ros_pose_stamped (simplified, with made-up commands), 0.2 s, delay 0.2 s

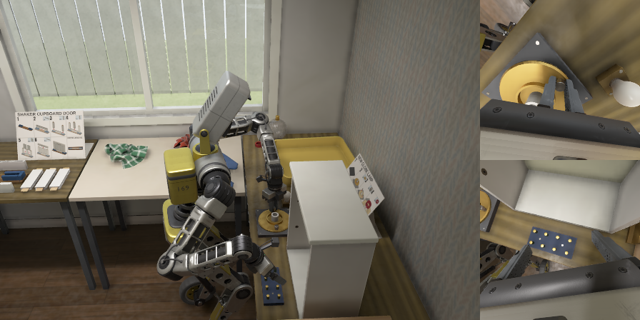R 187 -437 161, 55 15 -82, 26 -97 0, 110. L 341 9 41, 0 0 -100, 91 42 0, 17. Base. Camera -136 -1310 1231, 20 81 -55, 97 -24 -1
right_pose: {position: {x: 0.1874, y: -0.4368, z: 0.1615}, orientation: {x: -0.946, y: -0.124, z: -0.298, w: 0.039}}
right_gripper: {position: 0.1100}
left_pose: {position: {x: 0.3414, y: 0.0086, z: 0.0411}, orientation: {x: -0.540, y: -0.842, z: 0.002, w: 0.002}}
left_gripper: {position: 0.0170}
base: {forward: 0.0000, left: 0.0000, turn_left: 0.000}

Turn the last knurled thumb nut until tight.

right_pose: {position: {x: 0.1876, y: -0.4366, z: 0.1616}, orientation: {x: -0.946, y: -0.124, z: -0.298, w: 0.039}}
left_pose: {position: {x: 0.3413, y: 0.0086, z: 0.0412}, orientation: {x: -0.665, y: -0.747, z: -0.004, w: 0.000}}
left_gripper: {position: 0.0091}
base: {forward: 0.0001, left: -0.0001, turn_left: 0.000}
